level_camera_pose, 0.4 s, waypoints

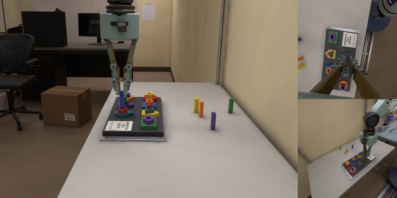R -88 255 968, 0 100 0, -100 0 1, 12. Base. Camera 378, 0 29 96, 100 -1 0
R478564492500600500400500501012 B500500500

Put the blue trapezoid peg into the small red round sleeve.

R478566492500600500400500501000
